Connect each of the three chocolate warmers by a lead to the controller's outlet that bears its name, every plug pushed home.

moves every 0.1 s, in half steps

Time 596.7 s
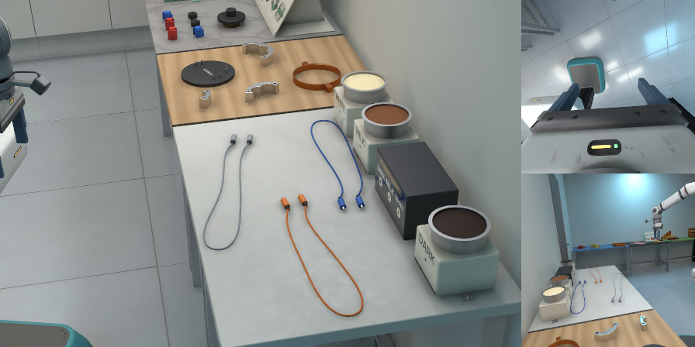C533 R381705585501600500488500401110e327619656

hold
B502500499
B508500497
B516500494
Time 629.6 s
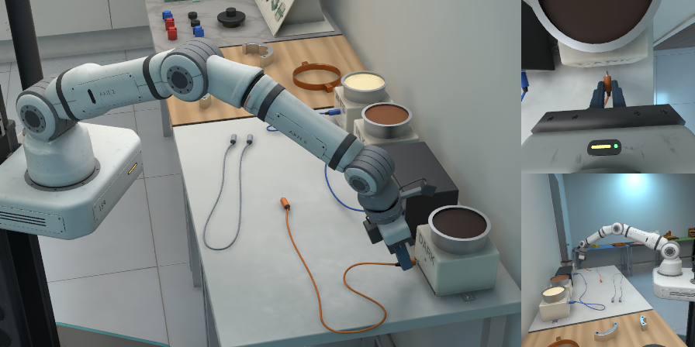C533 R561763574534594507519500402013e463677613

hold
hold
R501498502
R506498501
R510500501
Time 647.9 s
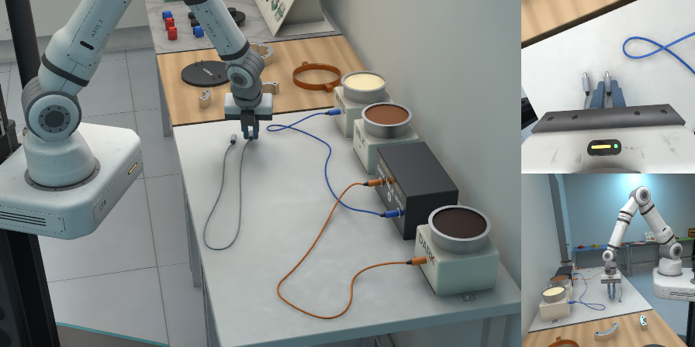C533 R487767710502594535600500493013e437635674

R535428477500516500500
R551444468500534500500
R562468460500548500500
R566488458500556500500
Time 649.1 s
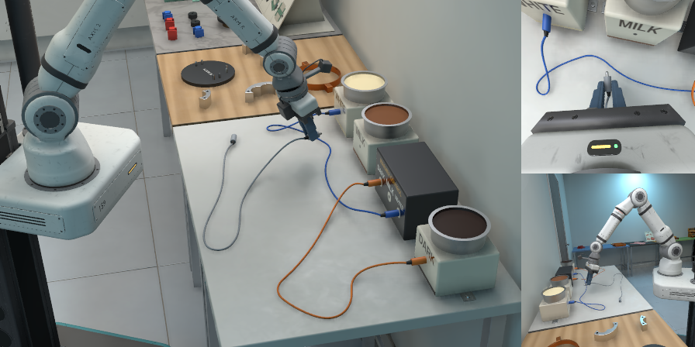C533 R524757685531594515542500409013e440636666

R571518474499544498500
R562522486500530500500
R550522497500516500500
R534518502
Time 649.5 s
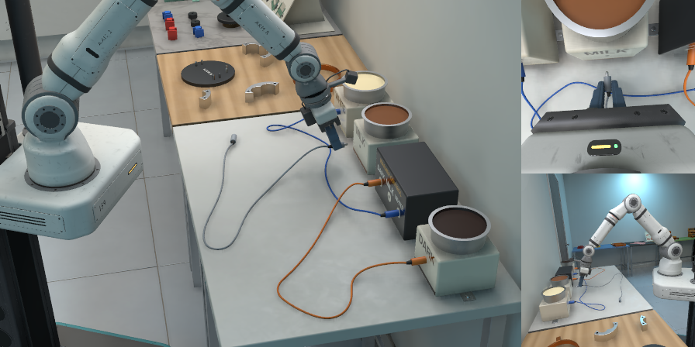C533 R536760681533594507520500402013e449643667

R521512503
R511506502
hold
hold
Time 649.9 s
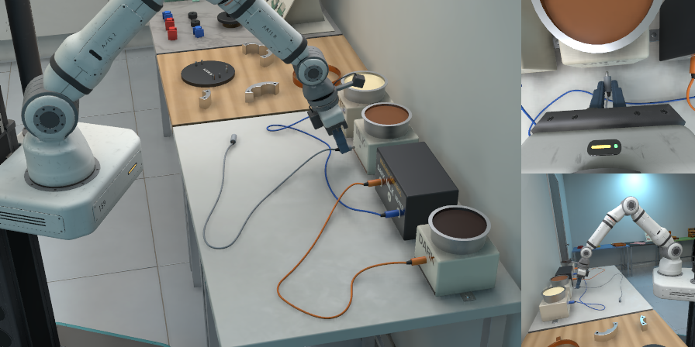C533 R540763681534594506519500402013e452646667

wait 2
R502500499
R507500500
R510500501
R511500502
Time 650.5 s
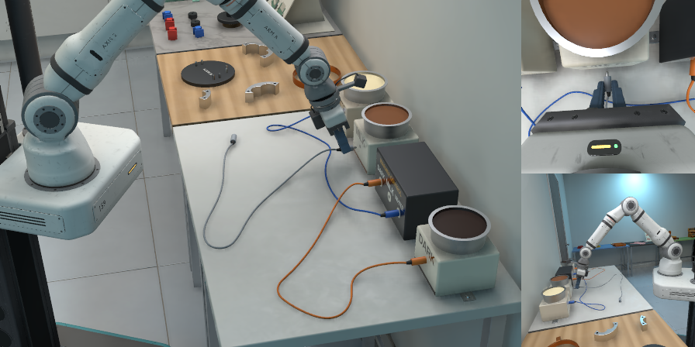C533 R542763681534594506519500402013e453646667

R511500502
R511500502
R511500502
R511498502
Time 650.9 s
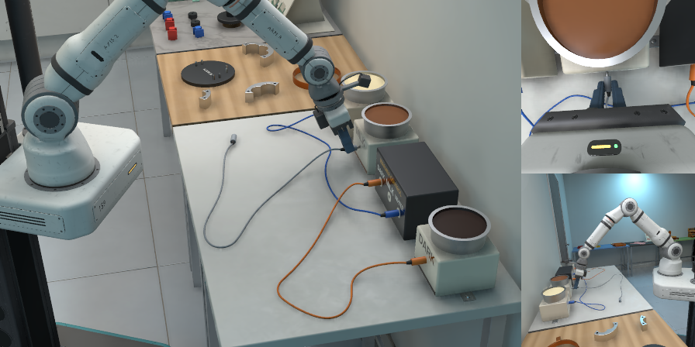C533 R544763682533594506519500402013e454647667

R515500505
R519500504
R525502506
R528502506
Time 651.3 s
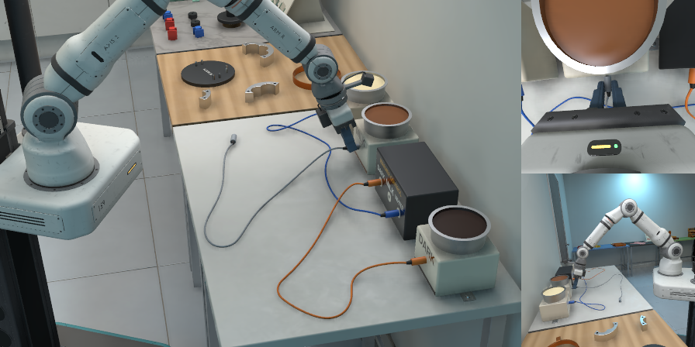C533 R546763682533594506519500402013e455649668

R519502504
R522502505
R528502506501500494500
hold
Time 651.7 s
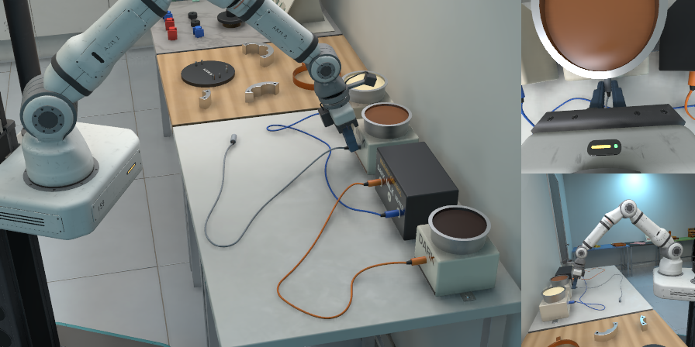C533 R546763682531595506519500402013e456650668

R504504500500500500500
hold
hold
hold
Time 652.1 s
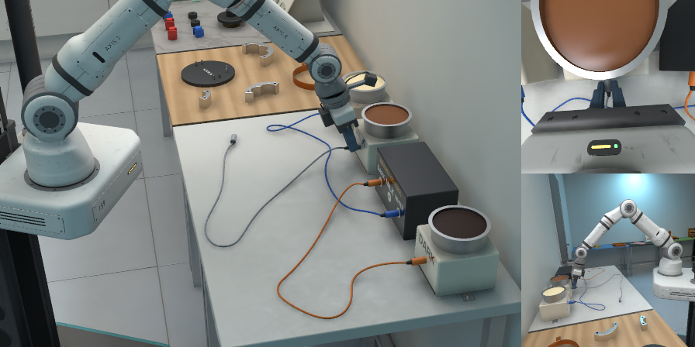C533 R546763682531595506519500402013e456649668

hold
hold
R500504500
R497504499
hold
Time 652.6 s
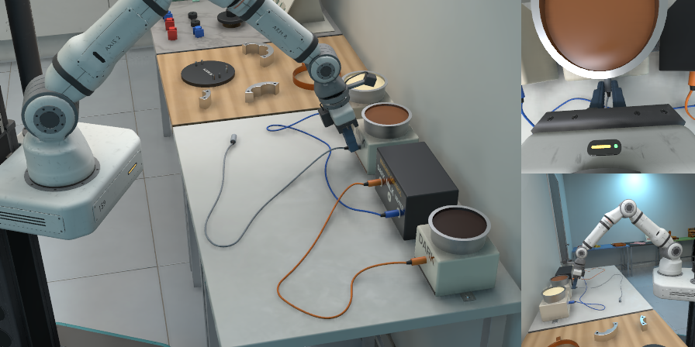C533 R546763682532595506519500402013e455649668

hold
R500500500500500500500
hold
hold
hold
R500500500500500500520
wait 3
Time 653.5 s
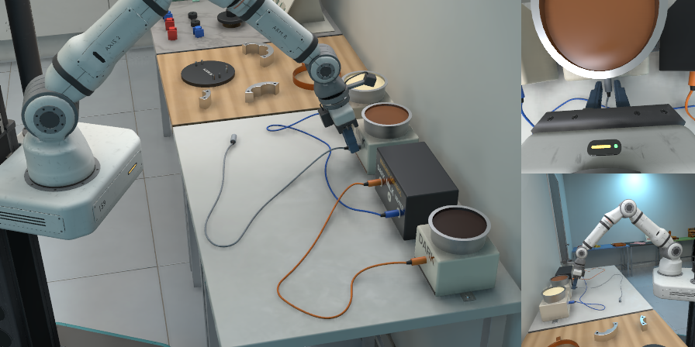C533 R546763682532595506519500402026e455649668

hold
hold
hold
hold
R489482498
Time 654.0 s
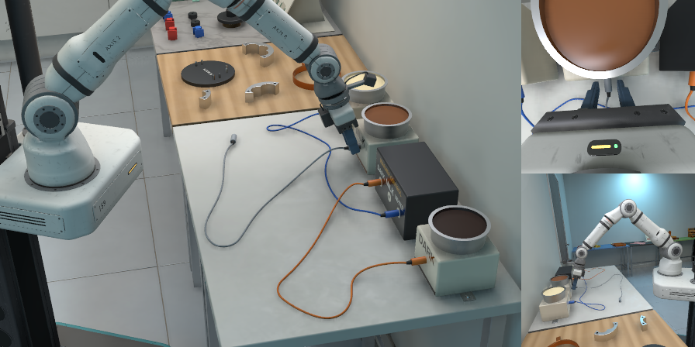C533 R546763682532595506519500402033e455649668

R476466499498496501500
R449458509500480500500
R425466524500464500500
R411480535500452500500
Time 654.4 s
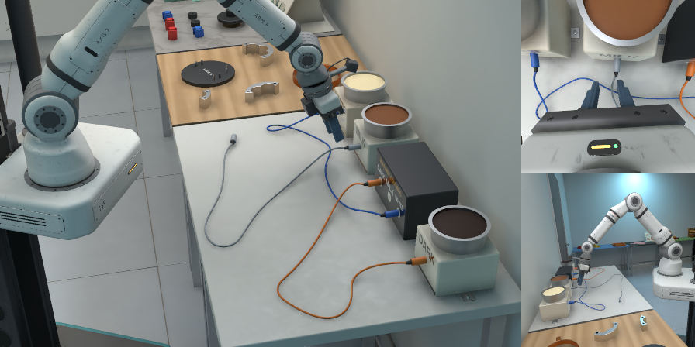C533 R534755685530595511537499407033e447641667

R408494542500444500500
R406500543501442502500
R405500541501442502500
R404500542500442500500
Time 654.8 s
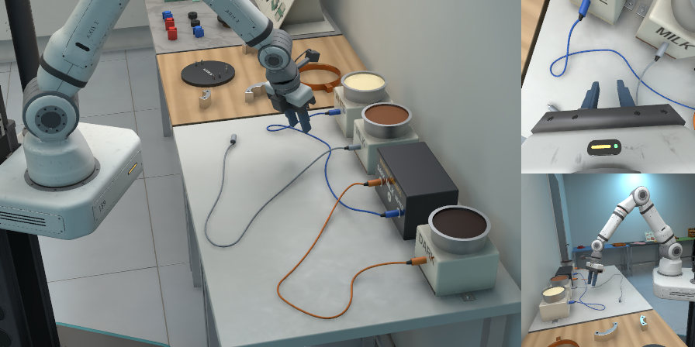C533 R516755694524595522568500427033e437634668

R404500542500440500500
R405500541501440502500
R404500539501442502500
R401506539501442502500
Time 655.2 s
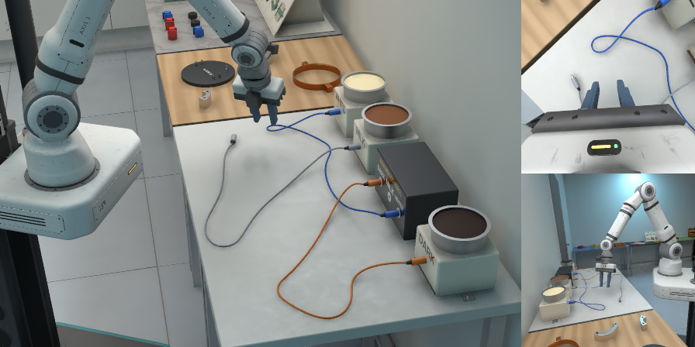C533 R493755704511594531594500467033e429629669

R401512539501446502500
R417526534501460502500
R438534525500476500500
R460534516500488500500
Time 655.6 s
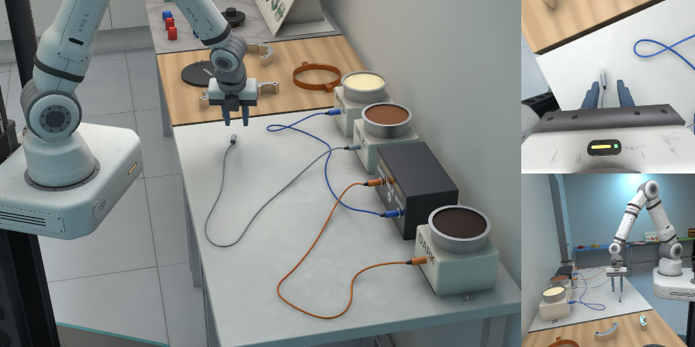C533 R477761711503594533600500492033e426628672

R475526509
R489514502
hold
R500500500
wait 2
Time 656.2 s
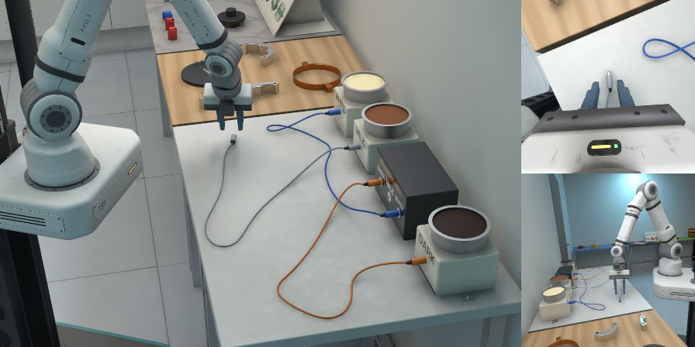C533 R475763711503594533600500492033e427629674

hold
R503512501
R503526501503498501500
R503536501
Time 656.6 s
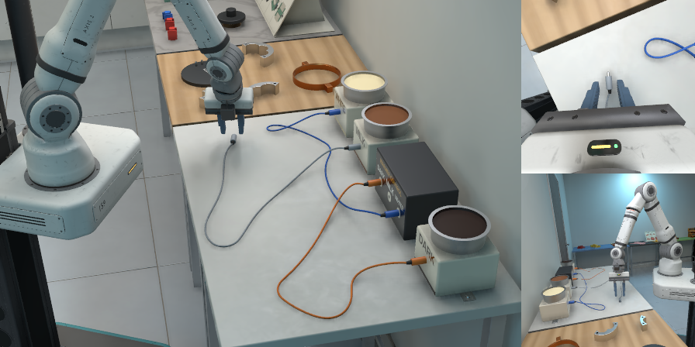C533 R475767712502594534600500493033e430631675

R502536499
R500526500
R500516500
hold
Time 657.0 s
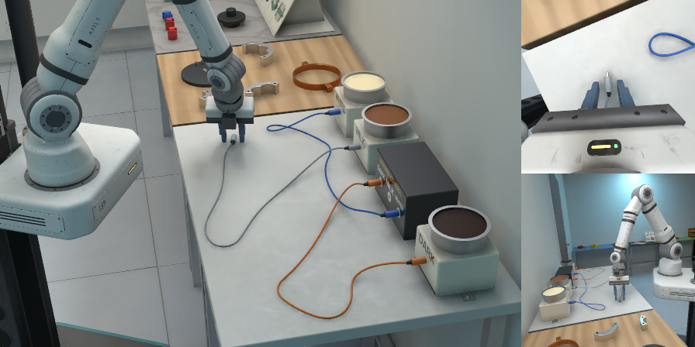C533 R476772712502594534600500493033e435634676

hold
hold
R500500500500500500467
hold
hold
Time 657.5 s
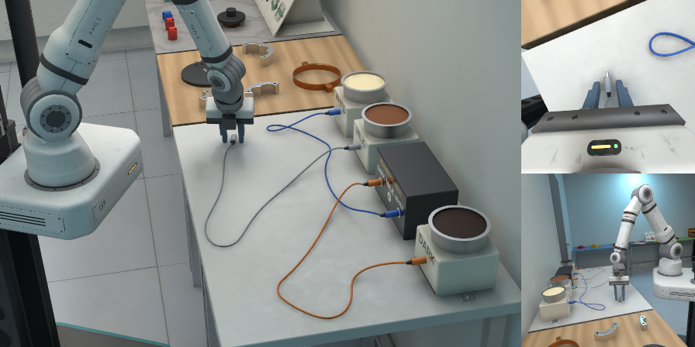C533 R476772712502594534600500493025e435634677

hold
hold
hold
hold
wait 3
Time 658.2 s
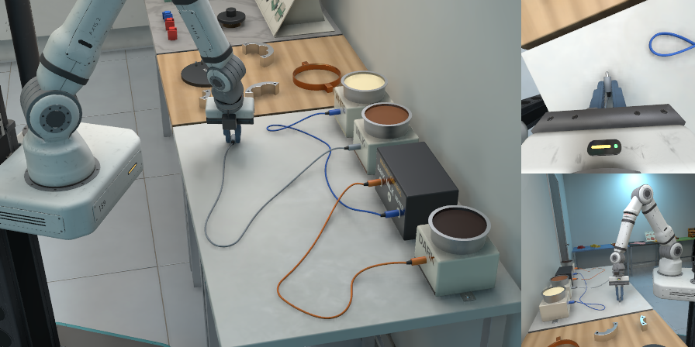C533 R476772712502594534600500493013e435634677

R504476495
R510452486
R519430474500504500500
R529426463500510500500
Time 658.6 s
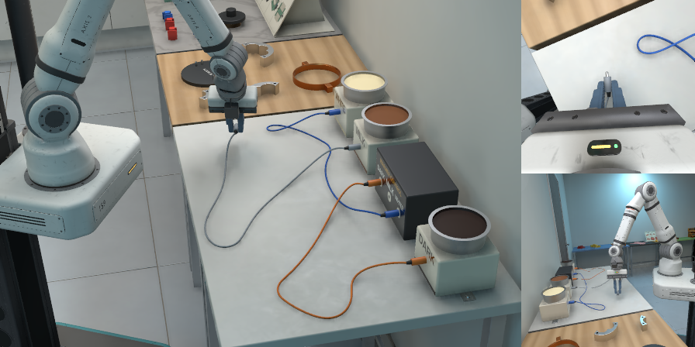C533 R479761708503594534600500491013e429630672

R548446441500522500500
R566472420500536500500
R575492410500542500500
R577500408499544498500
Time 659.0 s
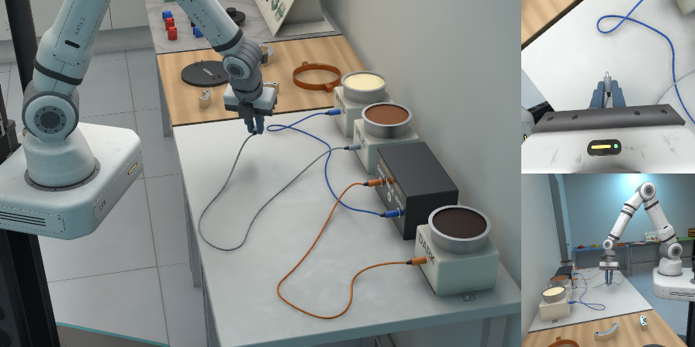C533 R490755693510594533595501470013e427628664

R574502408499544498500
R576502407499546498500
R575502405498546501500
R576502407498544501500
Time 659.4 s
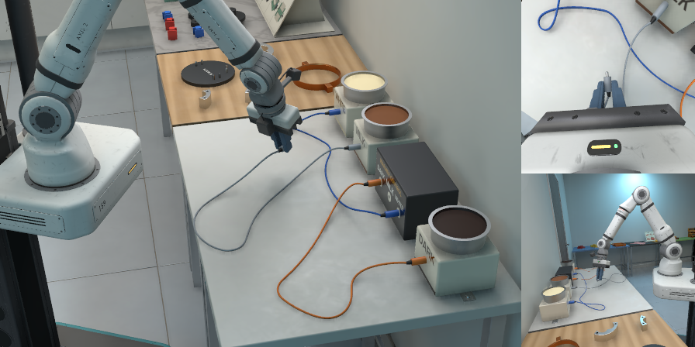C533 R508756670521594527578501437013e433630656

R576502407499544498500
R575502405499544498500
R575500405499546498500
R575502405499546498500
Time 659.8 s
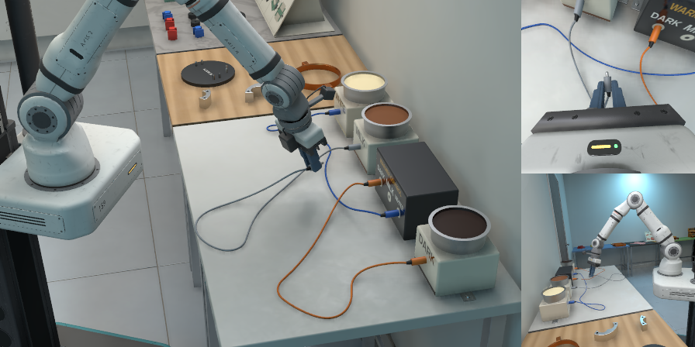C533 R524756649529594519553500415013e440635649

R573502406499544498500
R574502408500542500500
R577508420500538500500
R577518439497532499500
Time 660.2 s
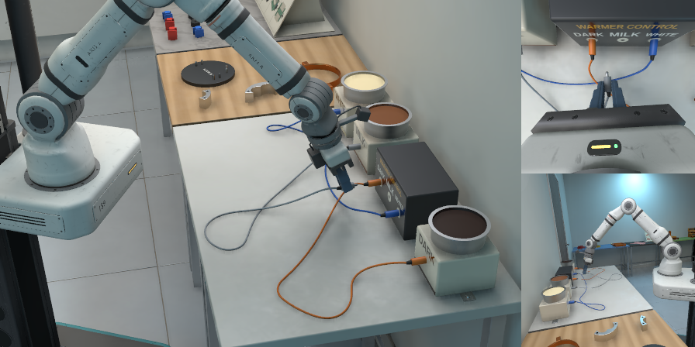C533 R540758631533594510526501403013e448643642

R567524467497520499500
R553524490499510498500
R536518501
R524514504
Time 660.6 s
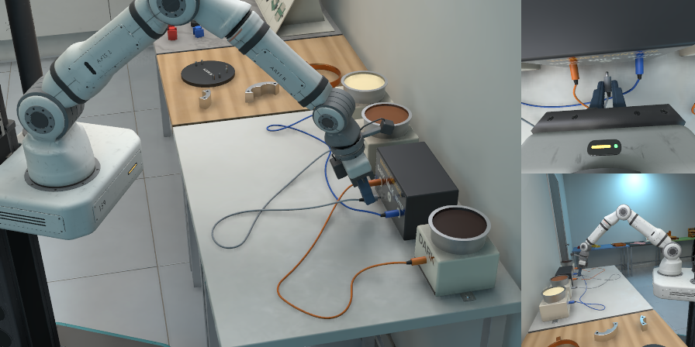C533 R550762628534594506519500402013e456651640

R512506504
hold
hold
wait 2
R503500501
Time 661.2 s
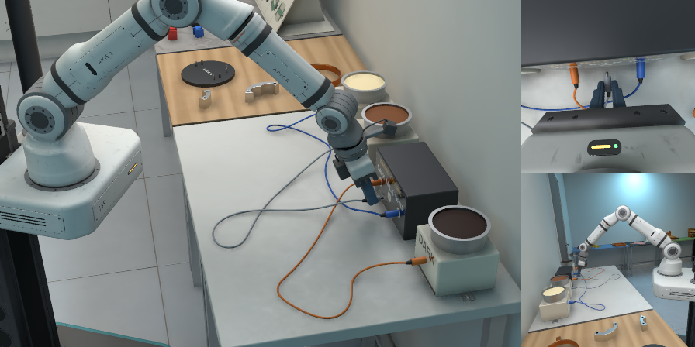C533 R551763628534594506519500402013e458652640

R506500501
R508500502
R511500502
R511500502
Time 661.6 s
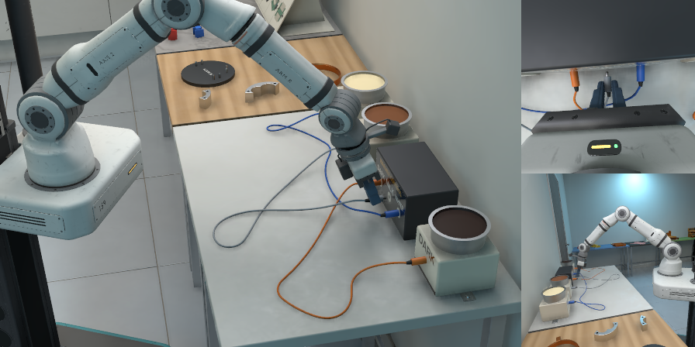C533 R552763629534594506519500402013e459654641

R511500502
R511498502
R511498502
R515500502500500500500
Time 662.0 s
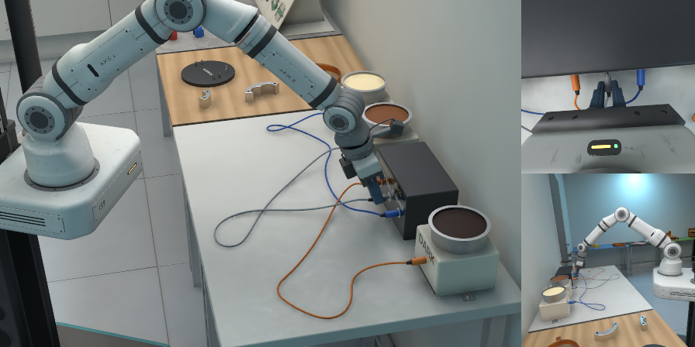C533 R554763629533594506519500402013e460655641

R519500504
R525502506
R525504506
R522504505
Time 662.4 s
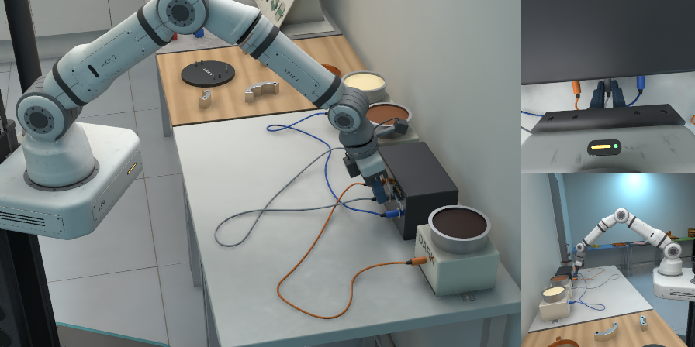C533 R556763629532594506519500402013e461656641

R525504506
R528502506
R504504500500500500500
R506504501500500496500
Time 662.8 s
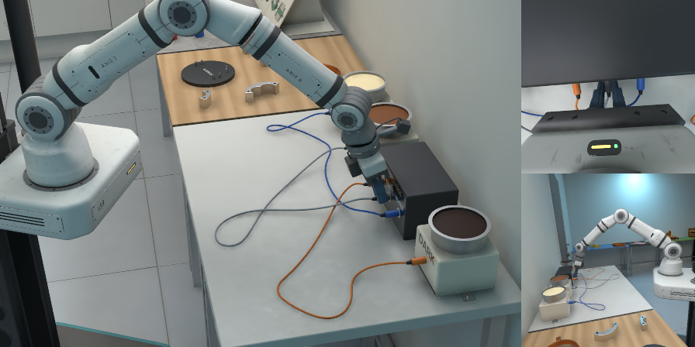C533 R556763629531595506519500402013e461657641

hold
R506502501501500497500
hold
hold
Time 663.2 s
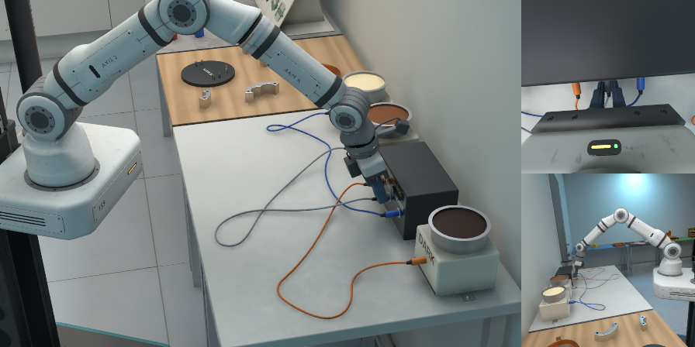C533 R556763629532595506519500402013e461656641

R502502499501500497500
R497502499
R497502499501500497500
hold
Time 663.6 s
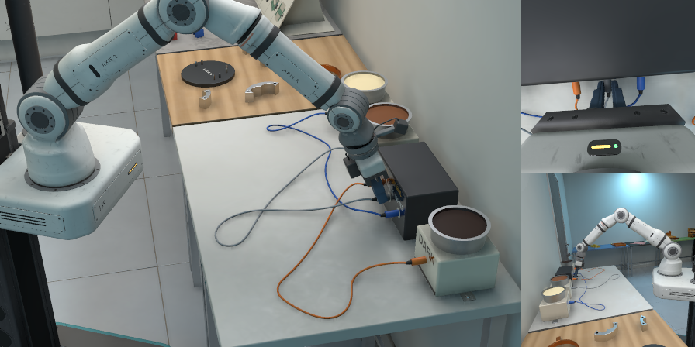C533 R556763629533594507519500402013e460656641

hold
R497502499500500500520
hold
hold
hold
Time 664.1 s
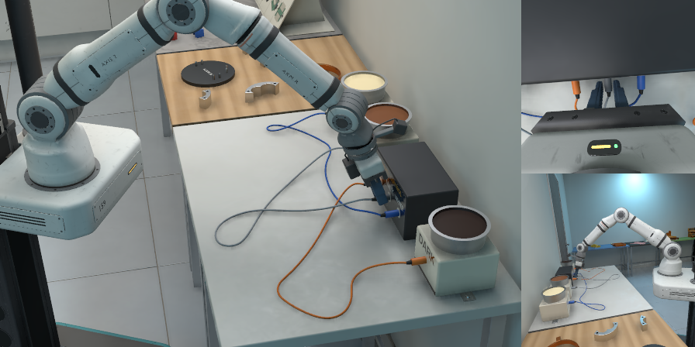C533 R556763629534594507519500402023e460656641

hold
hold
hold
hold
R494482499
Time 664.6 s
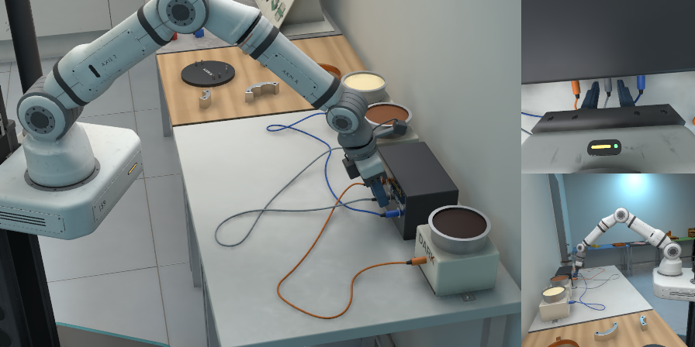C533 R556763629534594507519500402033e460656641

R486462497500500500533
R470442493
R456432490
R439428486
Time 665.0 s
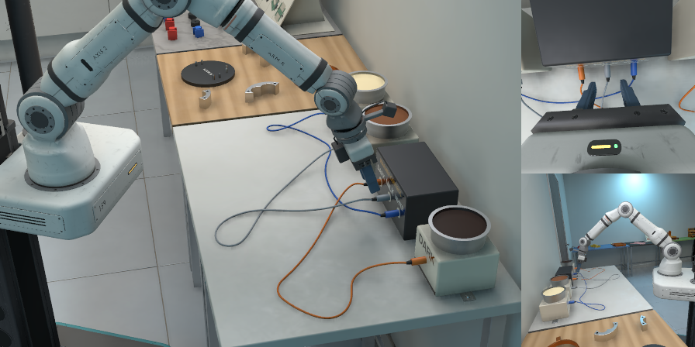C533 R550752628534594507519500402044e453647641

R428430487
R428438487
R438448488
R453462490
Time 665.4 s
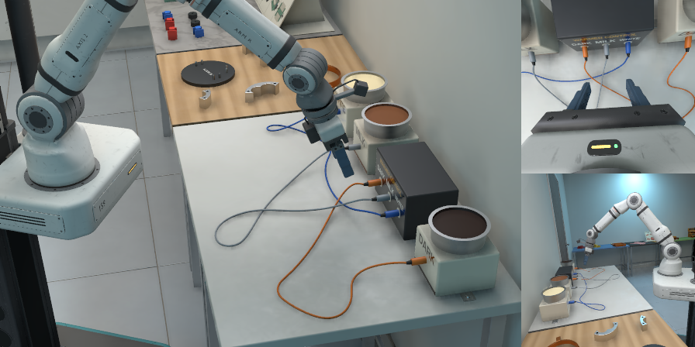C533 R534738625534594507519500402066e439635642

R470474493
R483488496
R494496499
hold
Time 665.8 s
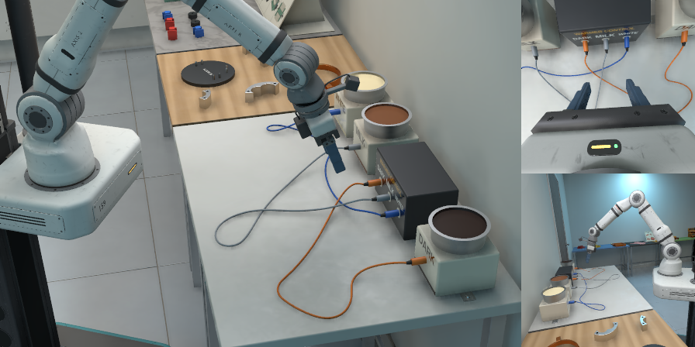C533 R531735624534594507519500402066e434632642

hold
hold
hold
hold
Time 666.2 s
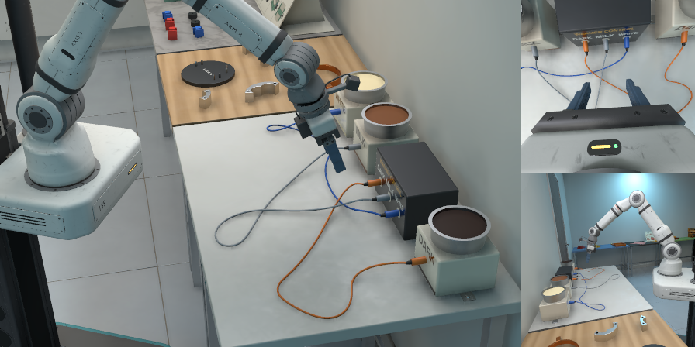C533 R531735624534594507519500402066e434632642

R500500500
hold
hold
hold
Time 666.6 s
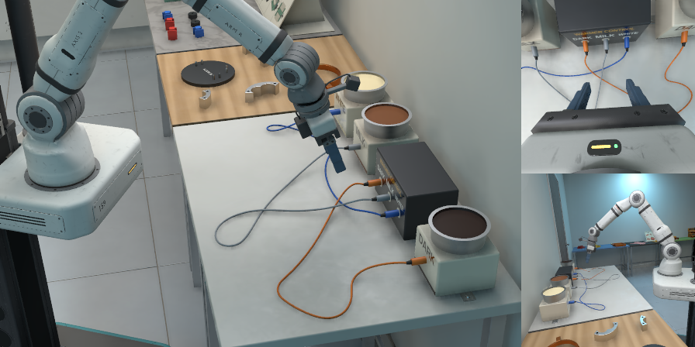C533 R531735624534594507519500402066e434632642

done
